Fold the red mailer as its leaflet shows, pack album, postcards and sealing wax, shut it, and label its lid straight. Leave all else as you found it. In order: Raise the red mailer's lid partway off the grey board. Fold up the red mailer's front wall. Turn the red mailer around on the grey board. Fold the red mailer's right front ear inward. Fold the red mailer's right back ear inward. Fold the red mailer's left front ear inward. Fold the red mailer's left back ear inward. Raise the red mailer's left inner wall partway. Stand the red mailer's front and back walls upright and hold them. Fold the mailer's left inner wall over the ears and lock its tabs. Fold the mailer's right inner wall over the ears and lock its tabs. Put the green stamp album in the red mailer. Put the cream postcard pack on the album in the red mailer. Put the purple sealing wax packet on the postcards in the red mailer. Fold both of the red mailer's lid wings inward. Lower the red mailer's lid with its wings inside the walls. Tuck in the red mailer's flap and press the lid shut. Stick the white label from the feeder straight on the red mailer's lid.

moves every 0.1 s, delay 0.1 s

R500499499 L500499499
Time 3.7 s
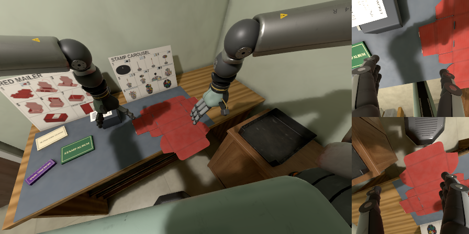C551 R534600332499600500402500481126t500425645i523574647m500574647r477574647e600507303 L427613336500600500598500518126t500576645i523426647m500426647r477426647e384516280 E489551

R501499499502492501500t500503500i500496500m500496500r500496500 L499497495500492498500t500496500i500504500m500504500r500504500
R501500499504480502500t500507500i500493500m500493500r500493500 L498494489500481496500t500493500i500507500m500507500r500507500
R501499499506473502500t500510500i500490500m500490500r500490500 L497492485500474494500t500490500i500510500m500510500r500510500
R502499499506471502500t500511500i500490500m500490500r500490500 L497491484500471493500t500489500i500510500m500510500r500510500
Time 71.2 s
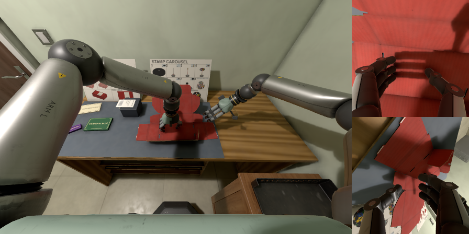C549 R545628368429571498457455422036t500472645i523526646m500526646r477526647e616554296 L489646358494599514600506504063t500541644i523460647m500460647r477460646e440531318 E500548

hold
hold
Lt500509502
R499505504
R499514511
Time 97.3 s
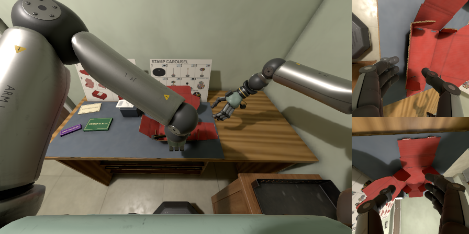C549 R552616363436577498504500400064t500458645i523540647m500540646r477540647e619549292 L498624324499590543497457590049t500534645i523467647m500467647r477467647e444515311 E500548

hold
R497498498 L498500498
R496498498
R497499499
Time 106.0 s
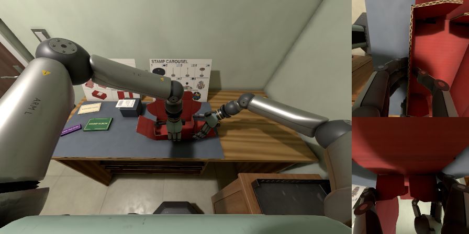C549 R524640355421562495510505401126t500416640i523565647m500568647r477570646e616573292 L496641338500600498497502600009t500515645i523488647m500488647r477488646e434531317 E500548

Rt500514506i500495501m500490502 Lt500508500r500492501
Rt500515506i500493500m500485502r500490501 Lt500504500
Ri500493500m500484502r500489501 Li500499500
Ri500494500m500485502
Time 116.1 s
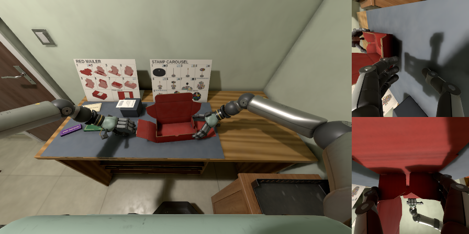C549 R524641355421562496510506401126t500421643i523558648m500567646r477566647e616574292 L431641346570571508430571492049t500534645i523467647m500468646r477466647e360556272 E500548

L521493502500500501500
L524487502500500503500
L521482502500500505500
L521480501499500506500
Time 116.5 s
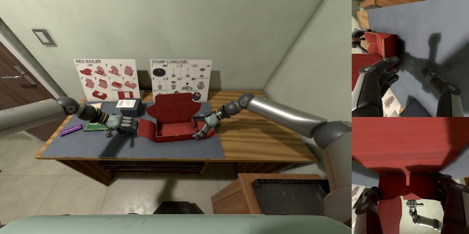C549 R524641355421562496510506401126t500421643i523558648m500567646r477566647e616574292 L438638347569572508429569491049t500534645i523467647m500468646r477467647e361555274 E500548

L522481501499500507500r500501499
L524483502499500508500e512485520
L525486502499500508500
L526490502499500509500
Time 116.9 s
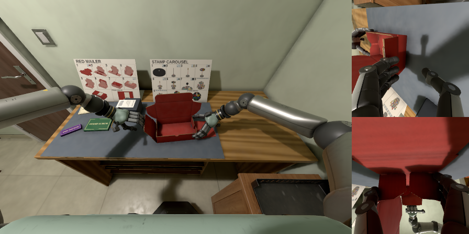C549 R525641355421562496510506401126t500421643i523558648m500567646r477566647e616574292 L447630348561579508422562490049t500534645i523467647m500468646r477468646e365550280 E500548

Rt500516506m500488503r500490502 L530493502499501509500m500499500r500497501
Rt500517507m500489503r500490502 L535495502499501511500i500495501m500496501
L539498502498501514500i500490501m500492501r500490502
L536503503497501518500i500493501m500494501r500491501
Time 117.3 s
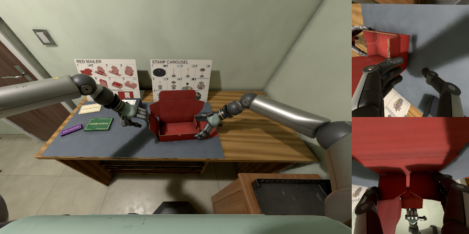C549 R527641356422562496510506401126t500421643i523558648m500568646r477567646e617573292 L457626350552585507415552490045t500534645i523472646m500472646r477472646e372545290 E500548

L529502502498500518500r500494501e549479538
L524505501498500518500r500495501
L517508501498500518500
L513516501498500517500
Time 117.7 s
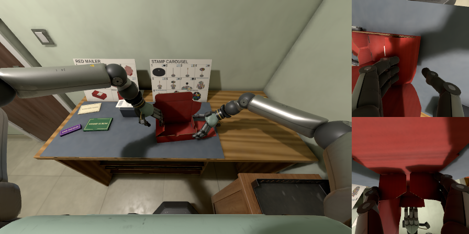C549 R524640355421562496510506401126t500421643i523559648m500568646r477567646e616574292 L469627351528596503405528489049t500534645i523467646m500467647r477467647e391537305 E500548

L511522500498500515500
L507526500498500515500
L502527499498500514500
L499517499499500509500r500502499
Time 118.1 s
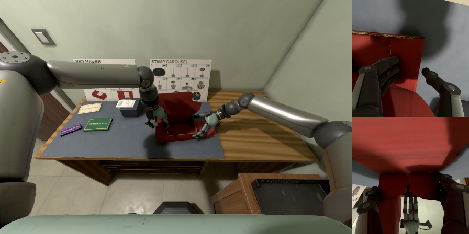C549 R524640355422562496510506401126t500421643i523559648m500568646r477567646e616574292 L474634351508600501401508489050t500534645i523466647m500467647r477465647e411536315 E500548

Lr500503499
L497501499m500501500
Li500501500r500502500
hold
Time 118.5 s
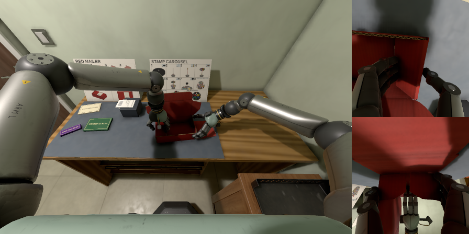C549 R524640355421562496510506401126t500420643i523559648m500568646r477567646e616574292 L474640351497600500401497489051t500534645i523465647m500465647r477465647e417538317 E500548

L498501499t500498500i500500501m500501500r500501500
L496504498500499499500t500495500i500499500m500500499r500499500
L494506497500499498500i500500499m500500499r500499500
L494507497500500498500t500495500i500500499m500500501
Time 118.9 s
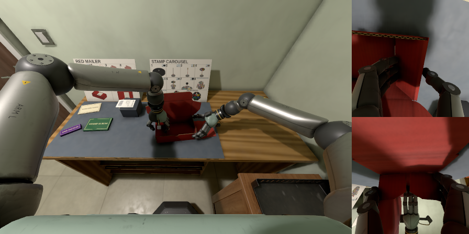C549 R524640355421562496510506401126t500420643i523558648m500568646r477567646e616574292 L473640351497600500401497489050t500534645i523465647m500466647r477465647e417538316 E500548

L495507497501500497500t500495500m500500501
L495506497501500496500t500495500
L495504498500500495500t500495500
L495503499500500495500t500495500
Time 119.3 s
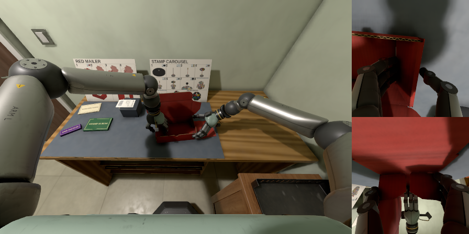C549 R524640355421562496510506401126t500420643i523559648m500568646r477567646e616574292 L471643350502600501401502488045t500528645i523465646m500464647r477464647e411541315 E500548

L496503498501500495500t500495500
L496502498501500495500t500495500
L496502499501500495500t500495500i500500501
L496502499501500495500t500495500
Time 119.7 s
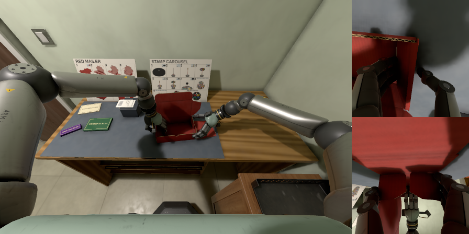C549 R524640355421562496510506401126t500420643i523558648m500568646r477567646e616574292 L470645350510599501401510488040t500522645i523464646m500464647r477464647e405543313 E500548

L496501499500500496500t500496500
L497500499500500498500t500496500
L498500499t500496501
Lt500496501m500501500r500501500
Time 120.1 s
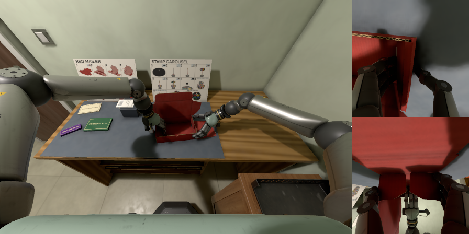C549 R524640355421562496510506401126t500420643i523559648m500568646r477567646e616574292 L469645350516599502402516488037t500518645i523463647m500463647r477463647e400544311 E500548

Lt500495500m500501499
Lt500494500
Lt500494500
Lt500497500m500501500
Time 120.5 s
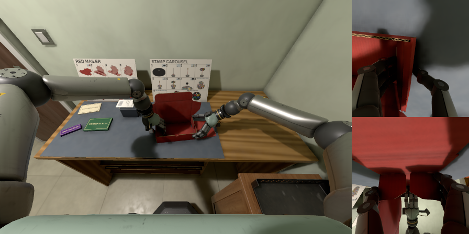C549 R524640355421562496510506401126t500420643i523559648m500568646r477567646e616574292 L469645350516599502402516488032t500513645i523463647m500463647r477463647e400544311 E500548

Lt500490495i500507499m500507499r500507499
L499500499t500481489i500513498m500513499r500513498
Lt500474484i500517496m500517497r500517497
Lt500478486i500513497m500513497
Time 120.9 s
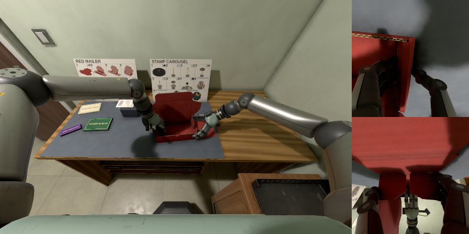C549 R524640355422562496510506401126t500420643i523559648m500568646r477567646e616574292 L469646350515599502402515488023t500508644i523467647m500467646r477467646e400544311 E500548

Lt500480489i500511498m500511498r500512498
Li500508499m500507499
Lt500484492m500507499
Rt500512505i500498500m500492502r500492502 Lt500484493
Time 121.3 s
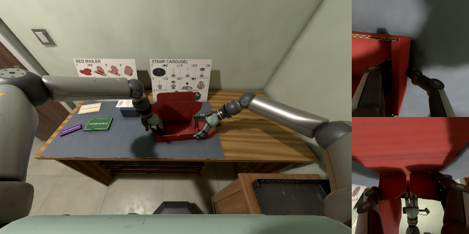C549 R525640355422562496510506401126t500420643i523559648m500568646r477567646e616573292 L468646350515599502402515488004t500499640i523478645m500478645r477477645e400544311 E500548

Rt500503502i500499500m500498501r500498501 L503498499500500503500t500487494i500504499m500504499r500505499e512494505
Rt500499500i500501500m500501500r500501500 L502498499499500506500t500489495i500503499m500503499r500504499
L502499499499501506500t500490495m500503499r500504499
Rt500500499i500502500m500501500r500501500 L501499499499501507500t500491496i500503499r500503499
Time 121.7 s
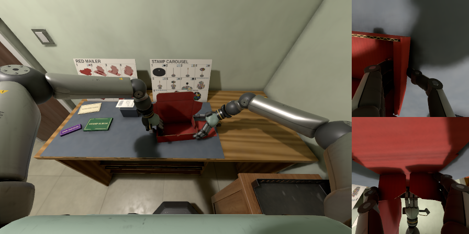C549 R525641355422562496510506401126t500418642i523558648m500569646r477568646e616573292 L468646350510599501401510487004t500499642i523477645m500477645r477477646e403542312 E500548

Ri500502500m500501500r500501500 L501498499499500508500t500492496m500503499
Rt500497498i500505500m500503500r500503500 L502498499499500510500t500491496i500505499m500505499r500505499
Rt500494496i500513500m500508499r500508499 L503498499499500511500t500491496
Rt500492494i500519497m500512497r500514496 L503498499499500510500
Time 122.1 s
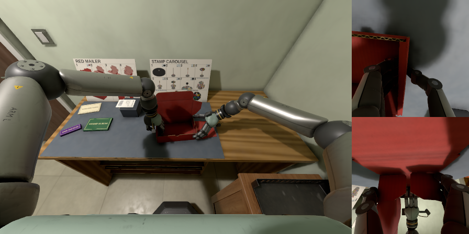C549 R525641355422562495510505401126t500418641i523560648m500572645r477571646e616573292 L467646350498600499401498488005t500499642i523477645m500476645r477476646e412541315 E500548

Rt500494494i500522492m500508497r500512495 L502499499499500510500e536493507
Rt500496496i500512494m500503498r500506497 L501499499499500511500e539488505
Rt500501500i500504497r500500499 L502498499499500511500
Rt500503503i500499500m500499500r500497501 L502498499499500510500e535498503
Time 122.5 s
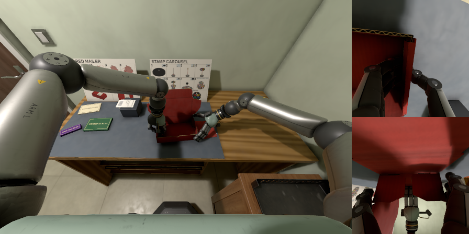C549 R524641355421562495510505401126t500411637i523581644m500582643r477584642e616574292 L468646350484599498402484488005t500500643i523477645m500477645r477476646e426537318 E500548

Rt500504504i500498501 L500498499499500506500
Rt500504504r500498501 L499499499500500502500
Rt500501501
Rt500506503i500497501m500498501r500497502
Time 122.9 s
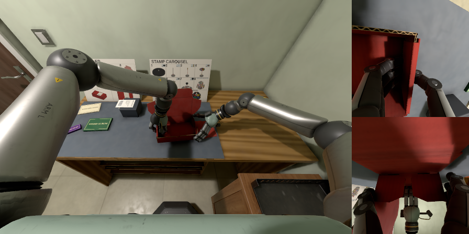C549 R524641355421562495510505401126t500413638i523581642m500581643r477582642e615574292 L468645350473596497404473488006t500500644i523477645m500477645r477476646e434536318 E500548

Rt500509504i500495502m500495502r500495502 L499499499
Ri500496502m500496502
Rt500506503r500495502 L499499499
Rt500507503i500498501m500497501r500495502 L498500499
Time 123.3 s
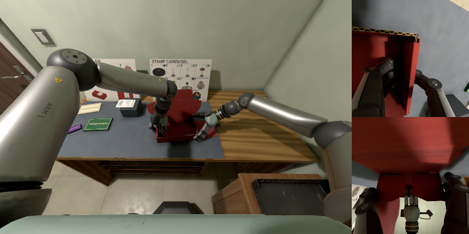C549 R524640355421562496510505401126t500417640i523577644m500577644r477580643e616574292 L468645350473596497404473488006t500501644i523477645m500477645r477476646e434536318 E500548

Rt500507503i500498501
Rt500506503m500498501
Rt500504502r500497502
Rt500502502i500499501m500498501 Li500504500
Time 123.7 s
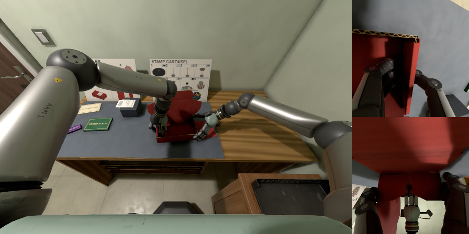C549 R524640355421562496510505401126t500419641i523576645m500575645r477578644e616574292 L468645350473596497404473489006t500501644i523477645m500477645r477476646e434536319 E500548

Rm500500501 L500499499t500495498i500502500m500502500r500502500
Rt500501501i500501500 L503499499500500499500t500501500i500500499m500500501r500500501
Rm500501500 L506499500500500498500i500499500m500499500r500499500
L507498500500500498500t500500499
Rr500498501 L506497500501500497500i500498500m500498499r500498499
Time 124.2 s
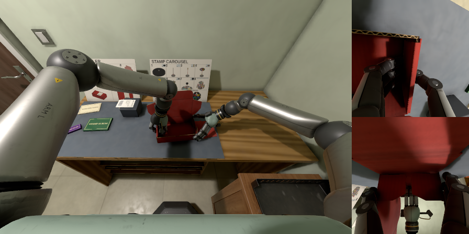C549 R524640355421562496510505401126t500418641i523576646m500576646r477578644e616574292 L469645350474597497404474488010t500504645i523477645m500477646r477476646e434537319 E500548

L504496500501500496500t500498498i500498500m500498500r500498500
Rt500502501 L502495499501500496500t500501498i500494500m500494500r500494500
L501495499501500497500t500510498i500489501m500488501r500489501
Rr500498501 L501495499500500497500t500518497i500487501m500483501r500484501
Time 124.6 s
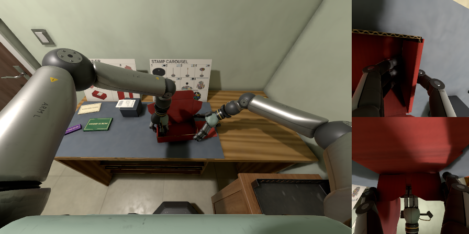C549 R525641355421562496510505401126t500417641i523576646m500576646r477578644e616574292 L471644350479598498403478488017t500509646i523474645m500474645r477473646e431536318 E500548

L501496499500500497500t500525497i500487501m500486501r500481500
L499497499500500498500t500525497i500490500
Lt500513500i500492500m500498500r500497500
Lt500503501i500495500m500501500r500504500
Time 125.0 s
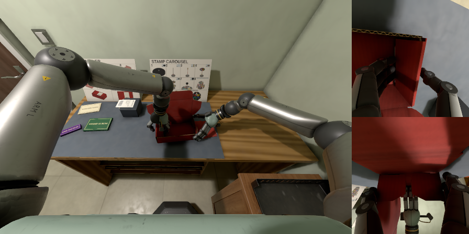C549 R524641355421562495510505401126t500417641i523576646m500576646r477578644e616574292 L471643350482598498402482488055t500530643i523459647m500458647r477454646e429535318 E500548

Lt500498502i500499500r500506500
Li500502500m500502500r500505500
Li500504500m500502500r500505500
Li500504500m500502500
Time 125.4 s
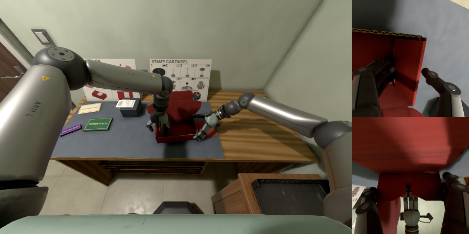C549 R524641355421562495510505401126t500417641i523576646m500576646r477578644e616574292 L471643350482598498402482488058t500534645i523455647m500458647r477456646e429535318 E500548

Li500504500r500505500
Li500504500m500501500
L500499499501500497500t500502500i500503500m500503500r500501500
L502498499501500493500i500505500m500505500r500499500e486499498
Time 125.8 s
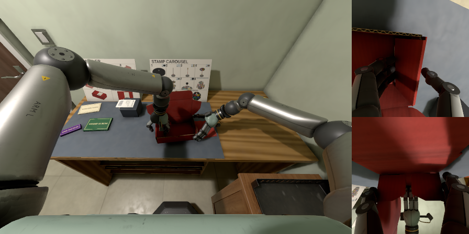C549 R524641355421562495510505401126t500417641i523576646m500576646r477578644e616574292 L471643350482598498402482488057t500533645i523459647m500459647r477458646e429535318 E500548

L503497500501500491500i500505500m500505500
L503497500502500490500t500501500i500501500m500505500
L502496499503500489500i500499500m500505500
L500493498505500488500t500494499i500503500m500502500r500504500
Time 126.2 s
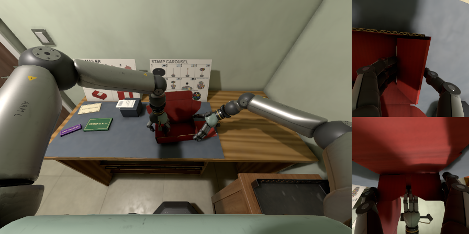C549 R524641355421562495510505401126t500418641i523576646m500576646r477578644e616574292 L473642350493600499401492488054t500535645i523463647m500462647r477458646e421535317 E500548

L499491498507501487500t500484497i500508499m500506499r500509500
L497490498508501486500t500476493i500513498m500511498r500513499
L497490497509502486500t500481494i500511498r500510499
L497491496509503486500t500488497i500509499m500508499r500508499e459505480
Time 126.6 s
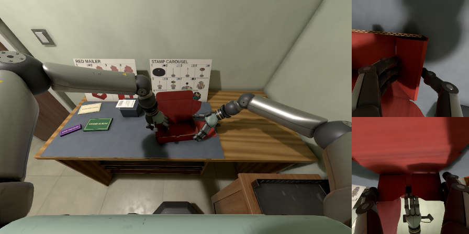C549 R524641355421562495510505401126t500418641i523576646m500576646r477578644e616574292 L474639350514599509402515489039t500525643i523468646m500469646r477466646e404536311 E500548

L497492496509503485500t500498501i500504500m500502500r500502500e461508478
L497493497509503485500t500504503i500501501m500499501r500498501
L496493496509503486500i500499501m500497501
L496494496509503486500t500503501
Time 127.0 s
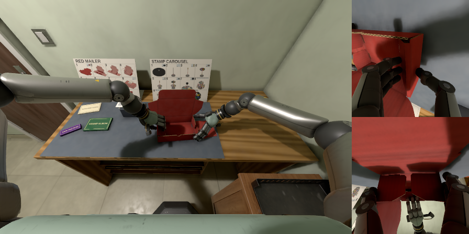C549 R525640355421562495510505401126t500417641i523576646m500576646r477578644e616574292 L473635349535591521407537496029t500521643i523473646m500474645r477471646e386539302 E500548

L496494496509504486500i500499500m500498501r500498500
L496494496509504486500
L497495497507502489500t500499500m500499500
Lt500499500m500499500r500499500
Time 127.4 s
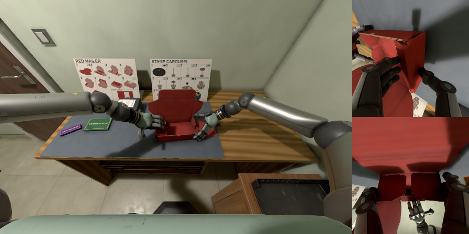C549 R524640355421562495510505401126t500417641i523576646m500576646r477578644e616574292 L472632348554578530417555507036t500526645i523471647m500472647r477468646e372546290 E500548

hold
L501499500t500499500
hold
Lt500499500r500503500
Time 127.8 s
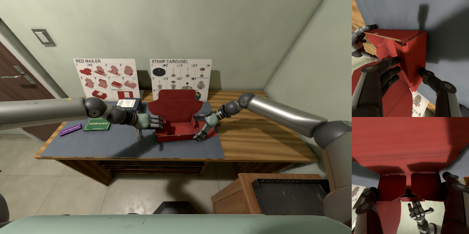C549 R524640355421562495510505401126t500417641i523576646m500576646r477578644e616574292 L471632348558575532419558509037t500526645i523470647m500471646r477468646e370548287 E500548

Lr500507502
Lr500516496
Lr500516496
Lr500516495
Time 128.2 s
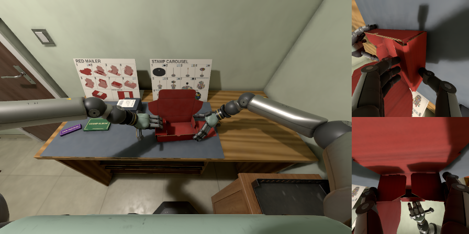C549 R524640355421562495510505401126t500417641i523576646m500576646r477578644e616574292 L471631348558575532419559509038t500527645i523471647m500471646r477474647e370548287 E500548

Lr500515494
Lr500514493
Lr500514493
Lr500513492
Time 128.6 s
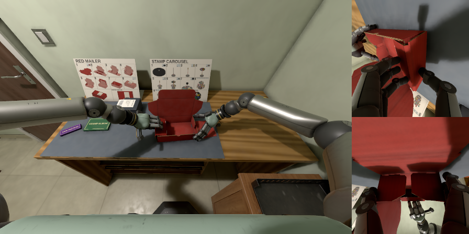C549 R524640355421562495510505401126t500417641i523576646m500576646r477578644e616574292 L471632348558575532419558509039t500527645i523471646m500471646r477492640e370548287 E500548

Lr500513492
Lr500512491
Lr500512491
Lr500511490
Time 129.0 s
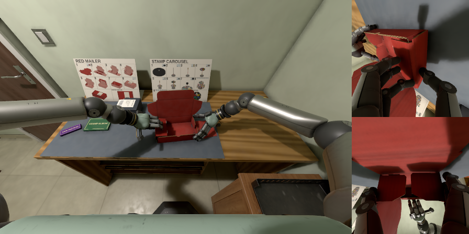C549 R524640355421562495510505401126t500417641i523576646m500576646r477578644e616574292 L471632348558575532419558509039t500528645i523471646m500471646r477506632e370548287 E500548

Lr500510489
Lr500510489
Lr500507490
L501499499r500504492
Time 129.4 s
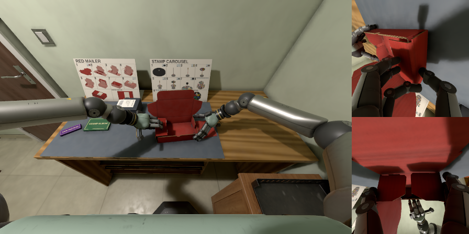C549 R524640355421562495510505401126t500417641i523576646m500576646r477578644e616574292 L471632348558575532419558509039t500527645i523471646m500471646r477517621e370548287 E500548

Lr500502494
Lr500501494
Lr500500494
Lr500500495
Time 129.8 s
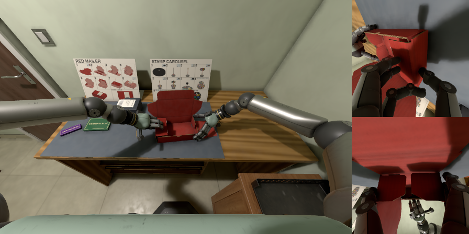C549 R524640355421562495510505401126t500417641i523576646m500576646r477578644e616574292 L471631348558575532419558509039t500527645i523471646m500471646r477523610e370548287 E500548

Lr500500495
L501500499499500502500r500500495
L502500500497499505500r500500495
L503500500497498506500r500499495
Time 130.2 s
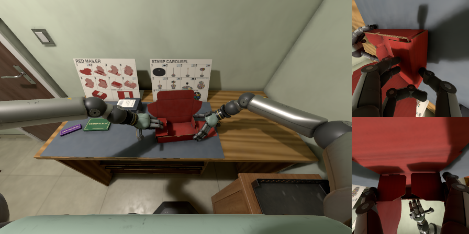C549 R524640355421562495510505401126t500417641i523576646m500576646r477578644e616574292 L471632348557576531419558508038t500527645i523471646m500471646r477523604e371548288 E500548

L502501500497498506500r500499495
L502500500497498506500
L501500500498499505500
hold
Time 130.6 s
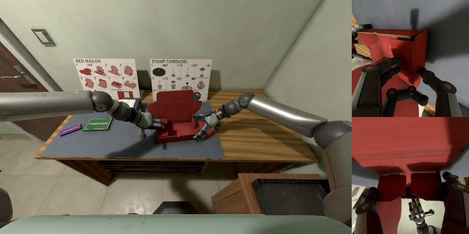C549 R524640355421562495510505401126t500417641i523576646m500576646r477578644e616574292 L472632348549582529414550503038t500527645i523471646m500471646r477522598e375545293 E500548

hold
L501501500498498507500e516489514
L502503500496496514500
L504504501497495516500
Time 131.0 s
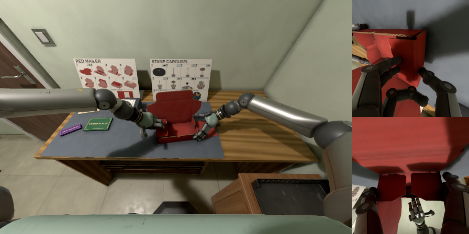C549 R525640355422562495510505401126t500417641i523576646m500576646r477578644e616574292 L472633349544586528411545501038t500527645i523471646m500471646r477522597e379542296 E500548

L503505501497496517500
L501505501496496517500
L501505500496495517500
L500504500497496517500
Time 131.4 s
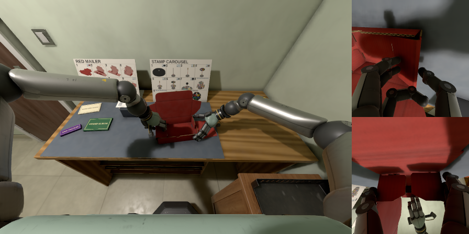C549 R524641355421562495510505401126t500417641i523576646m500576646r477578644e616574292 L472636349519595525403521493037t500526645i523471646m500471646r477522597e395536307 E500548

L498504499497496517500e547490517
L497505499497496516500e546493514
L497505500498496517500i500501500
L496505500498496517500
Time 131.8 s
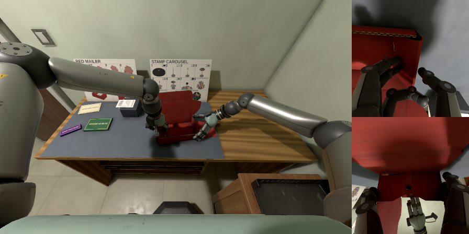C549 R524641355421562495510505401126t500417641i523576646m500576646r477578644e615574292 L471638349494598520401496487037t500526645i523470646m500471646r477522597e415531314 E500548

L497504499497497515500e548500507
L498502499498498510500e532498503
hold
hold
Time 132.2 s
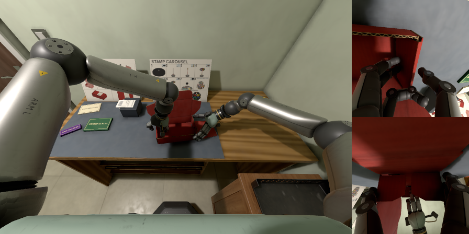C549 R524641355421562495510505401126t500417641i523576646m500576646r477578644e615574292 L470640350472595516405475483037t500526645i523470646m500471646r477522597e432531317 E500548

hold
Lt500490500i500499500m500510500
Lt500484499i500509500m500512499
Lt500483498i500507502m500512498
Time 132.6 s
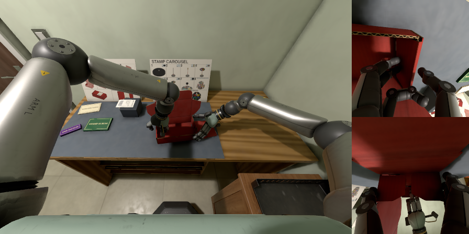C549 R524641355421562495510505401126t500418641i523576646m500576646r477578644e616574292 L470640350472595516405475483035t500524645i523470646m500472647r477522597e433531317 E500548

Rt500503501m500499500r500498501 Lt500487498m500513497
Lt500482495m500514496
Lt500482495i500503501m500513496
Lt500480493m500514495
